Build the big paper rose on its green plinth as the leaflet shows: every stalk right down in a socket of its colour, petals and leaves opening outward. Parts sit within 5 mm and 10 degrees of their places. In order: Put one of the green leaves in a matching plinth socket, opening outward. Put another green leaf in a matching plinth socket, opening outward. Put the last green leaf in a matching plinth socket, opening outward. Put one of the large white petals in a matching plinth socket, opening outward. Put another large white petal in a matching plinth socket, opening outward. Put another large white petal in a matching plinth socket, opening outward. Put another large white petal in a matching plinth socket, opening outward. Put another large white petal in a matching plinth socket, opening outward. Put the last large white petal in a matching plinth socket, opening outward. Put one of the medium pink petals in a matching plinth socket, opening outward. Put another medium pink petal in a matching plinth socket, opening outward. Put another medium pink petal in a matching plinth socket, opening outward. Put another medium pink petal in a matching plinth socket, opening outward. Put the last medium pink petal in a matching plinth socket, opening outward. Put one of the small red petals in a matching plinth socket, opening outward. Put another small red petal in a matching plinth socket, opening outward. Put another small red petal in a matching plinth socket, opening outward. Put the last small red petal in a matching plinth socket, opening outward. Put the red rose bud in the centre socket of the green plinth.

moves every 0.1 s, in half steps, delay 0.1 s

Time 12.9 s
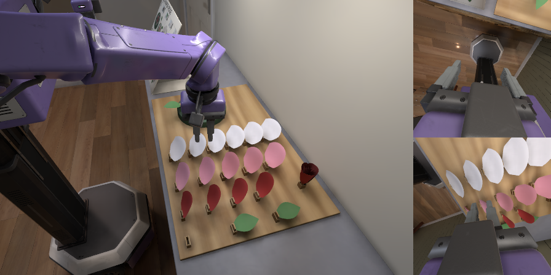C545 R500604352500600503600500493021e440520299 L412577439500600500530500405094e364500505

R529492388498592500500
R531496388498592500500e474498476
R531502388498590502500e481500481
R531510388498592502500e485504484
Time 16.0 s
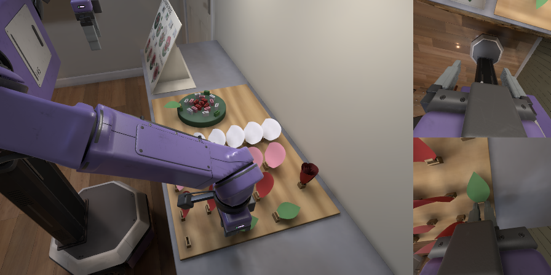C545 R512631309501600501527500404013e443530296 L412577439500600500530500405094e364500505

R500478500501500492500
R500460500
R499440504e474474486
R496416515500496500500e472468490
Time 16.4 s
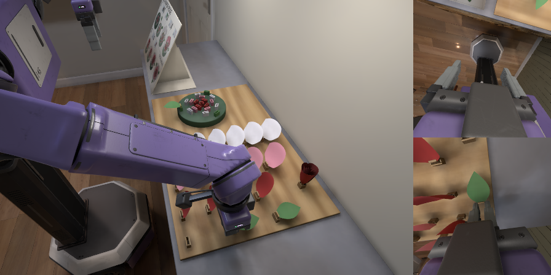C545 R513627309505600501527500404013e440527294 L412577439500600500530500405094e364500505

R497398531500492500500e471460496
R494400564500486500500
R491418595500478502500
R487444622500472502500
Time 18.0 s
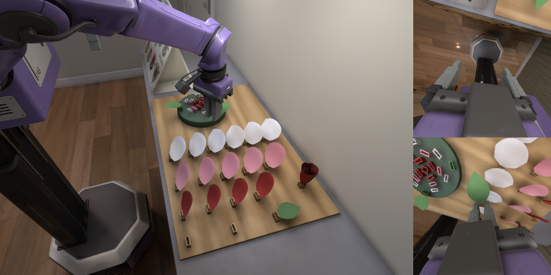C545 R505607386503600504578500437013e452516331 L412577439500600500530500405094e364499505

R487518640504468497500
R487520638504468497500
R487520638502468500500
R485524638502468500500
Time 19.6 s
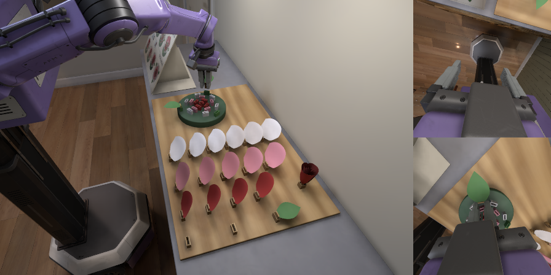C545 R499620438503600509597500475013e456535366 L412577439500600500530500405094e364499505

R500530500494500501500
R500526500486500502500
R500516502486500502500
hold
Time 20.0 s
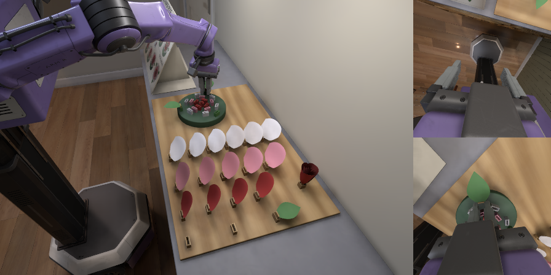C545 R500625437502600506597500475013e455539370 L412577439500600500530500405094e364499505

hold
hold
hold
R500502500
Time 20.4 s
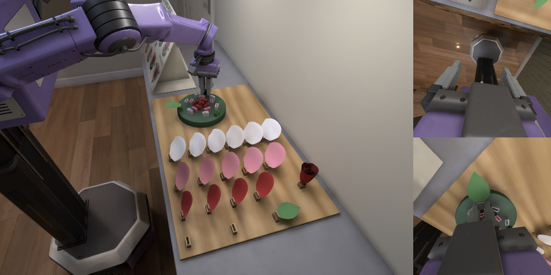C545 R500625438502600504597499475013e455540371 L411577439500600500530500405094e364499505

R500500500500500502510
R500500500500500502508
hold
hold
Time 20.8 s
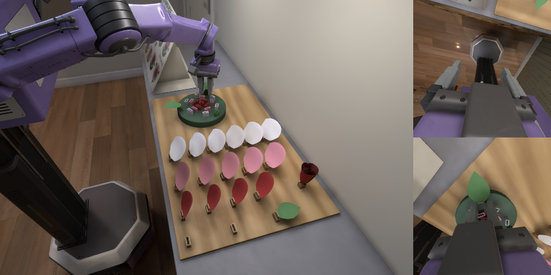C545 R500625438501600504597500475021e455540371 L412577439500600500530500405094e364499505

R500498500
R499488496
R500474486500502500500
R511462454500510500500
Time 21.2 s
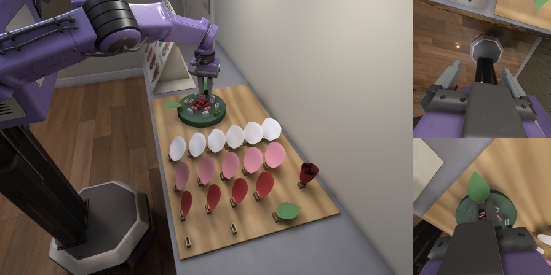C545 R500623437501600504597500475021e455538370 L412577439500600500530500405094e364499505

R523460417500520500500
R535460387500528500500
R538462379500530500500e510452407
R539464374498530502500
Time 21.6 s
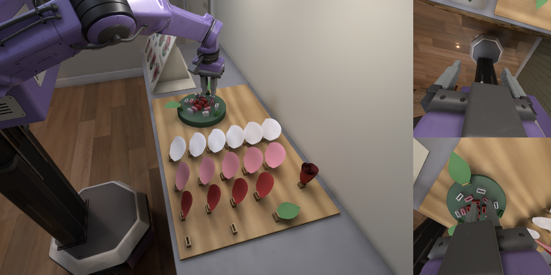C545 R504616421502600504592499462021e457529357 L412577439500600500530500405094e364500505

R539466376498530502500
R539466376498532502500
R539468376498532500500
R539470376498532500500e492480422
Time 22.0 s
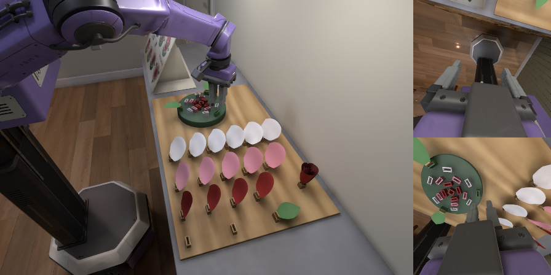C545 R511610400502600503584500445021e456523342 L412577439500600500530500405094e364500505

R539472374498530500500
R539474374500530502500
R539476374500530502500
R539476376500532502500
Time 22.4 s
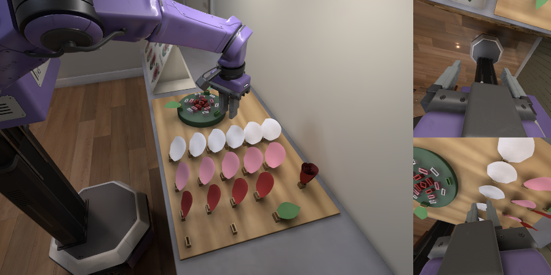C545 R518606378502600503572500431021e454521329 L412577439500600500530500405094e364500505

R539478376498532500500
R539482374498532500500e490506449
R539486374498532500500e492514451
R541492372498532500500
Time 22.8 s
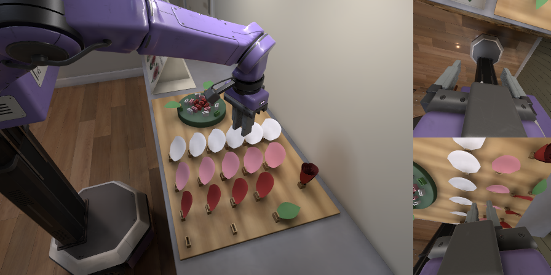C545 R525602356502600502558500418021e452521320 L412577439500600500530500405094e364500505

R541498374498530500500
R539506374498530500500
R539516376498530500500
R538532381498530500500
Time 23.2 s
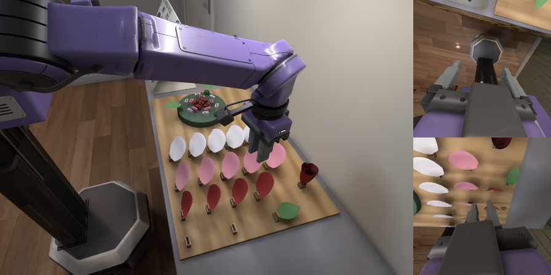C545 R532603335502600501542500409021e452525315 L412577439500600500530500405094e364500505

R535552389500528500500
R528580411500522500500
R520600436500516500500
R511604464
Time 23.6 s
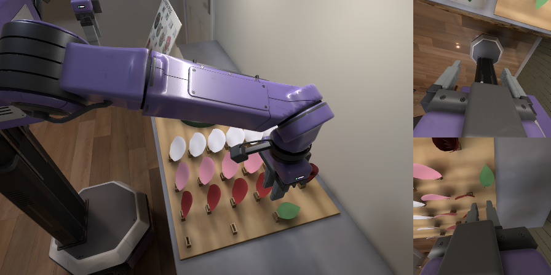C545 R537614318501600501528501404021e456536314 L412577439500600500530500405094e364500505

R506588485498504498500
R502556498
R500526502
R500506502
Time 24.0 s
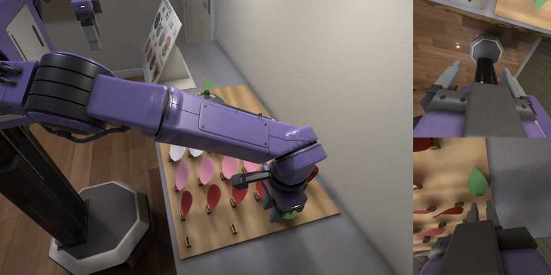C545 R538626316502600500527500404021e458543315 L412577439500600500530500405094e364500505

hold
hold
R504518501
R507534503502500500497
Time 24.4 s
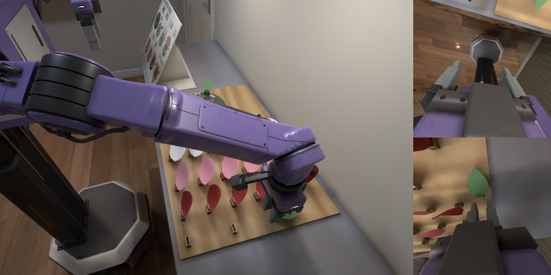C545 R538627316502600500527500404021e458543315 L412577439500600500530500405094e364500505

R509534505
R509522505
hold
R502502502
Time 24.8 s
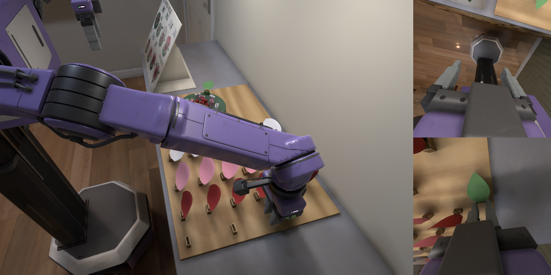C545 R539632317502600501527501404018e459548318 L412577439500600500530500405094e364500505

hold
R500498500500500500496
hold
R500500500500500500496
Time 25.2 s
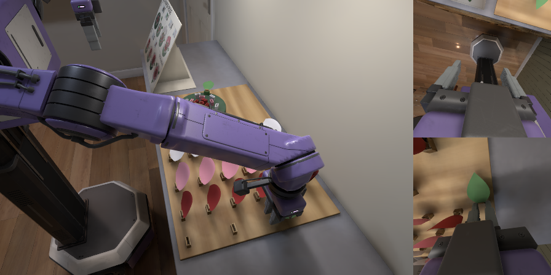C545 R539631317502600501527501404016e459548318 L412577439500600500530500405094e364500505

hold
R502500500500500500496
hold
R502500500500500500496
hold
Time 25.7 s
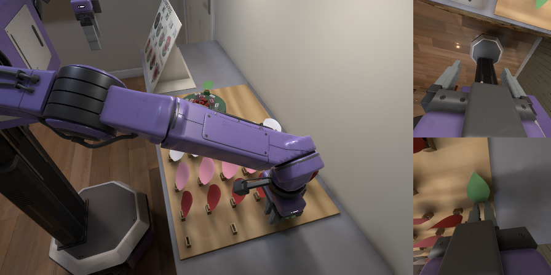C545 R539631316501600501527501404013e459548318 L412577439500600500530500405094e364500505

hold
R502490500499500496500
R502478500501500492500e488472474
R500458500
R500438502
R495410509502504498500
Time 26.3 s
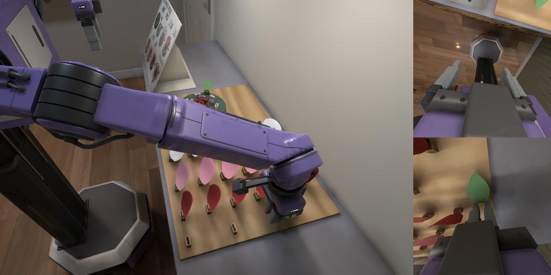C545 R539627316505600501527500404014e457543314 L412577439500600500530500405094e364500505

R493392519500506500500
R483390547500516502500
R474404577500524502500
R462432607500532502500
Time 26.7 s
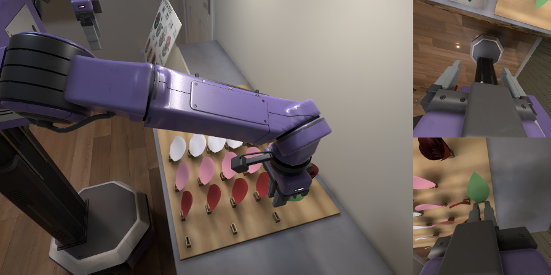C545 R538610321506600502521500402013e454530313 L412577439500600500530500405094e364500505

R456454622500538500500e484434529
R454476631500540500500
R454490633500542500500
R454502633502542502500
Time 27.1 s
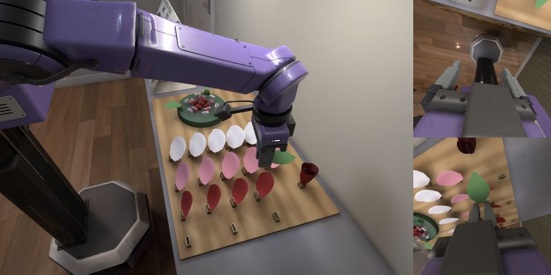C545 R531602342507600500499500400013e451519320 L412577439500600500530500405094e364500505

R454508633502542502500
R454512631502542500500e498472575
R454514631500540500500e499480581
R454518631500540500500e497486585
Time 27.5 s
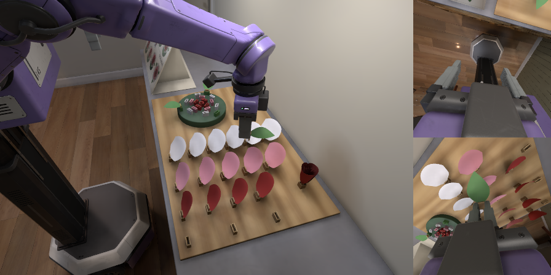C545 R523604364506600499474500404013e451514333 L412577439500600500530500405094e364500505

R456522630500540500500e496492594
R456526630500540498500e495500596
R457528628500540498500
R457532628502540498500
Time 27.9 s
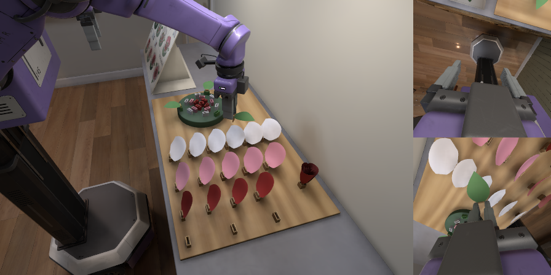C545 R515607387506600496451500413013e450513350 L412577439500600500530500405094e364500505

R457536624502540500500
R464538607502534500500
R470538582500526500500
R483528547
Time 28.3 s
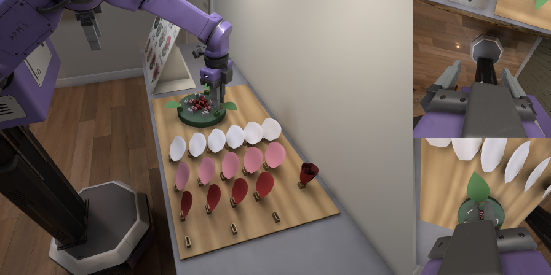C545 R508614408506600495433500426013e448518366 L412577439500600500530500405094e364500505

hold
hold
R500500498502500500500
hold
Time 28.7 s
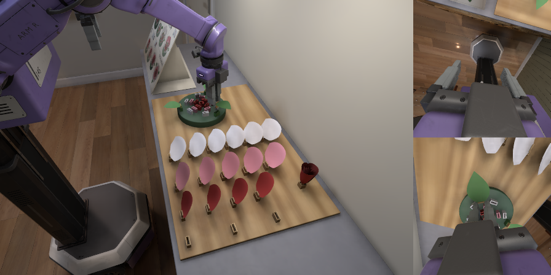C545 R507616412506600495430500429013e448519368 L412577439500600500530500405094e364500505

hold
R500514500498500498500
R500528498495500497500
R500538498495500497500
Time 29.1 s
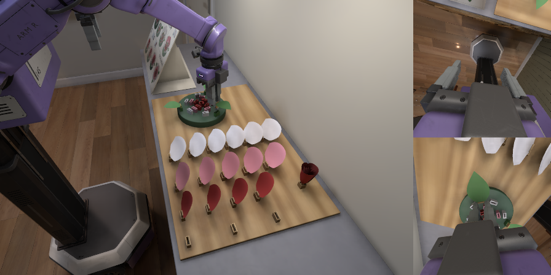C545 R507618412506600495430501429013e448520369 L412577439500600500530500405094e364500505

R502536500
R502532500505500503500
R500526500509500509500
R500516500
